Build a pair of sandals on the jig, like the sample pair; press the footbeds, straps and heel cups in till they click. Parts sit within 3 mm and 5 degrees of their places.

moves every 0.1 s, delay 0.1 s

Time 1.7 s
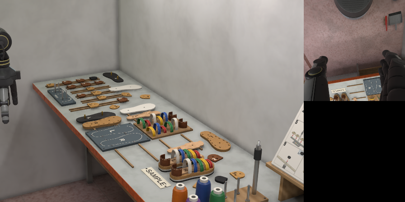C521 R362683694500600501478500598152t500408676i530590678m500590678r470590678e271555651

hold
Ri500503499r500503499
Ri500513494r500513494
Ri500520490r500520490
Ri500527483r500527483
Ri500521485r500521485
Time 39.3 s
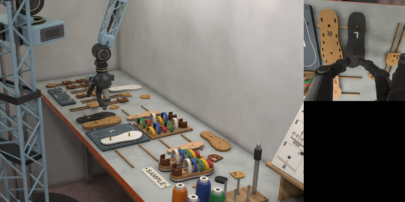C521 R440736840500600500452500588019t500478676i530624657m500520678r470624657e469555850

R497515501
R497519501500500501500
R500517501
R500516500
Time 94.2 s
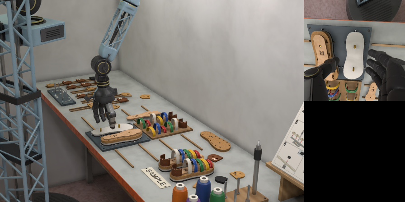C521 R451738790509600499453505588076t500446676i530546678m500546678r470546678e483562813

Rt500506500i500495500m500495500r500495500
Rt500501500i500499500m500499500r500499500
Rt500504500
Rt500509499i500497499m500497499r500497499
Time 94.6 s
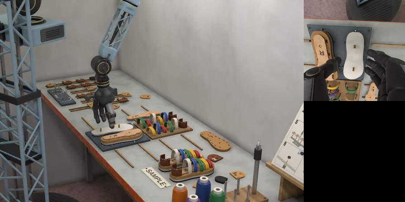C521 R451738790509600499453505588071t500450676i530544678m500544678r470544678e483562813

Rt500503500i500501500m500501500r500501500
hold
hold
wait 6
R508499499500503500500
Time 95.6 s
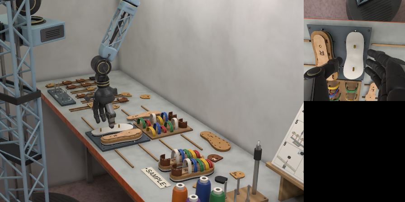C521 R451738790509600499453505588068t500453676i530545678m500545678r470545678e483562813

R524498497500509500500
R539497494500514501500e497479473
R548496493500517501500e496477469
R551495492500519501500
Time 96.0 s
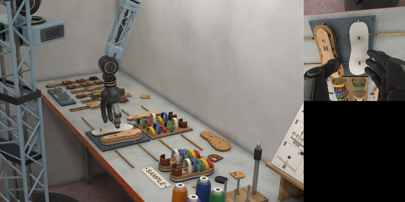C521 R464737788508600498469505595068t500453676i530545678m500545678r470545678e482555804

R552495493500520501500
R552496493500520501500
R552496492500520501500
R551496492501520501500
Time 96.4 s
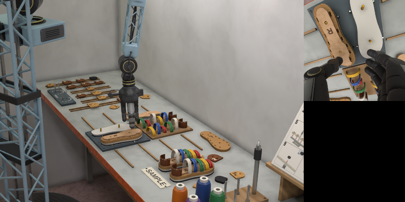C521 R482735786505600496492504600068t500453676i530545678m500545678r470545678e481551797

R551496493501519501500
R551496492500519500500
R552496493500519500500
R552496493500520500500
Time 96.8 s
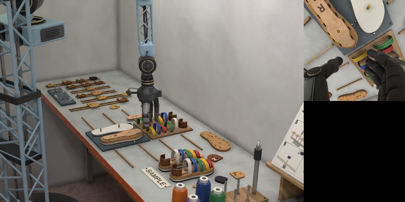C521 R505734783503600495523504597068t500453676i530545678m500545678r470545678e481550791

R552496492501520501500
R551496492501520501500
R551496492501519500500e505515504
R552496493500519500500e505516507
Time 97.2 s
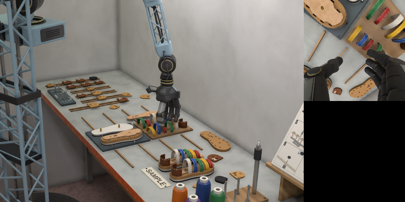C521 R523732780500600496546503589068t500453676i530545678m500545678r470545678e482554790

R552496493500519500500e506520506
R552496491501520500500e506522505
R551497491501520500500e507527504
R551498492501519500500e506529503
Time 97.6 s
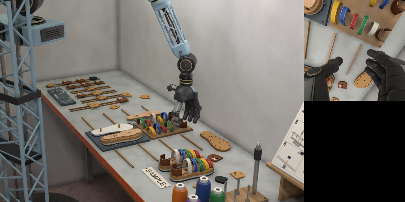C521 R547730777498600497571503570068t500453676i530545678m500545678r470545678e485565793

R550501493500519500500e506534502
R544509493500517499500e506539500
R532520495500512499500e505542497
R519528496500507499500e503540497
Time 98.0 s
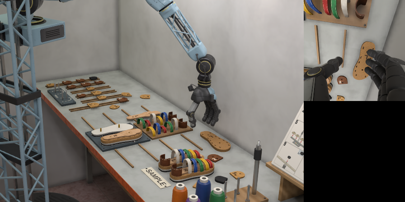C521 R563732775497600498584503553068t500453676i530545678m500545678r470545678e487576793

R508531498e503536498
R501526500
R499515500
hold
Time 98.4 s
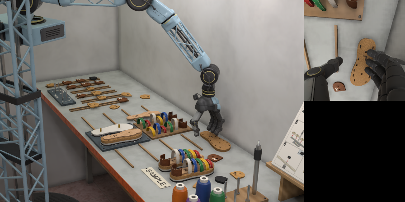C521 R567743775497600498587503550068t500453676i530545678m500545678r470545678e488591792

hold
hold
hold
R500508501
R500514502
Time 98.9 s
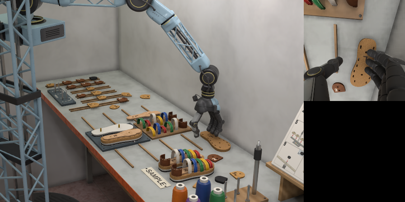C521 R566744775498600498586503550068t500453676i530545678m500545678r470545678e488591792

R499514501501500500500
R499505500
R494504497
R489504496
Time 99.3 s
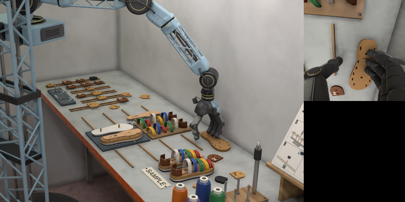C521 R567747775499600499586501550068t500453676i530545678m500544678r470544678e488594791

R485503494m500501501
R484503493r500500501
R485503492
R486504493m500499500
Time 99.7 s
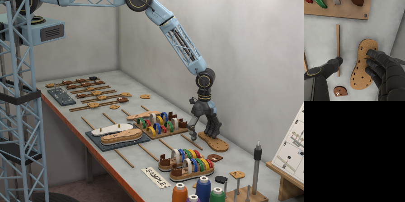C521 R563747773500600500586501550070t500453676i530545678m500546678r470546678e488590790

R489504495m500498500r500498500
Rr500497500
R497501499
R498499499m500497500r500497500
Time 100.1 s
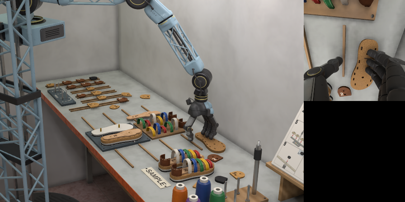C521 R559747771500600500586500550070t500453676i530545678m500547678r470547678e488588789

R498496499r500497500
R501494501m500499500
R509494505500500500500r500499500
R517497510m500501500r500501500
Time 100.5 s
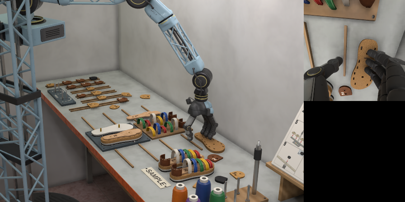C521 R559746771498600499586502550068t500453676i530545678m500544678r470544678e488587789

R521499512501500499500
R520500511501500498500
R513500507
hold
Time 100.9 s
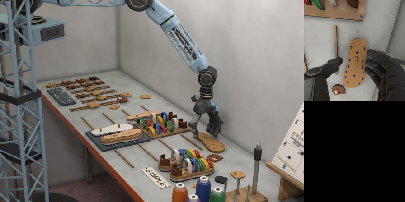C521 R566745775500600500586500550068t500453676i530545678m500545678r470545678e488591791

R501499501
hold
hold
hold
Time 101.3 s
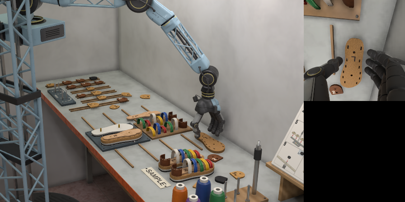C521 R568745776500600500586500550068t500453676i530545678m500545678r470545678e488592791

R500507500
R499514500
R498517500
R499513501
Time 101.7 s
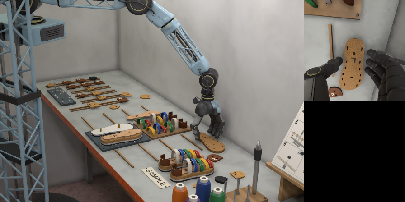C521 R568749776500600500586500550068t500453676i530545678m500545678r470545678e488595791

R500506501499500500500
hold
hold
R499503500
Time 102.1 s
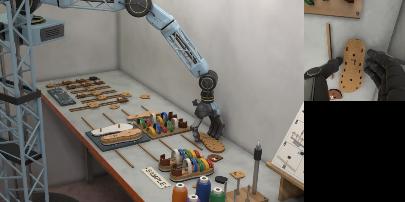C521 R568750776501600500586500550068t500453676i530545678m500544678r470544678e488597791

Rr500502500
Rt500503500i500497500m500497500r500497500
R499501500t500505500i500495500m500495500r500495500
R499500500
Rt500505500i500495500m500495500r500495500
Rt500505500i500495500m500495500r500495500
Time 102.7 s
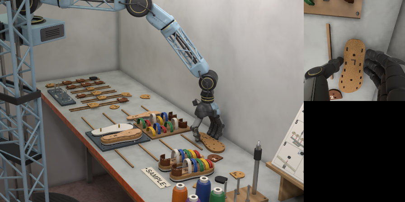C521 R568750776501600500586500550061t500457676i530541678m500541678r470541678e488597791

Rt500505500i500495500m500495500r500495500
Rt500499500i500501500m500500501r500501500
R500501500t500508499i500497500m500498500r500497500
Rt500515497i500493499m500494499r500493499
Rt500522495i500490498m500490498r500490498
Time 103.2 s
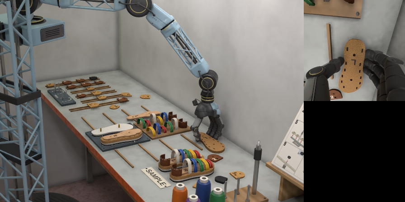C521 R568750776500600500586500550056t500459676i530539678m500538678r470539678e488597791

Rt500520495i500490498r500490498
Rt500520495i500488498m500489498r500488498
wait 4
R499498500
R499494500
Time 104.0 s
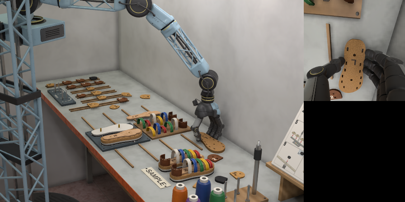C521 R568750776500600500586500550054t500460676i530538678m500538678r470538678e488597791

R499484500
R496475500500499500500
R483470502500494500500
R468473504500488500500
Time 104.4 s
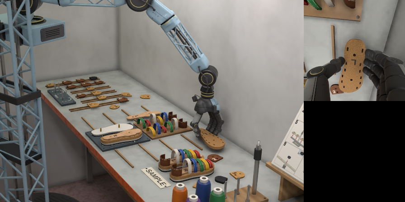C521 R566743776500600500586500551054t500460676i530538678m500538678r470538678e488591792

R455481506500483501500
R448489506500480501500
R444495507500479501500
R444495506500479501500
